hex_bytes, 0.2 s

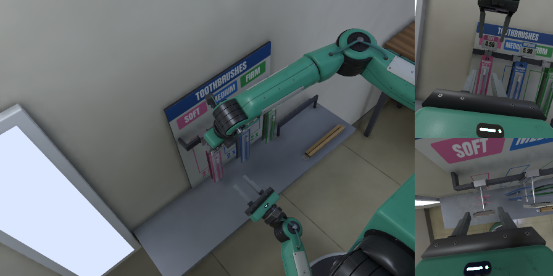R -73 831 602, -24 92 30, 78 0 62, 64. L -11 962 524, -66 -35 67, 72 -2 69, 35. Base. Camera 1217, -10 80 60, 99 13 0

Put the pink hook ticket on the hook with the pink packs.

8087FC7378008008006A1800800800800800800AF6800800800
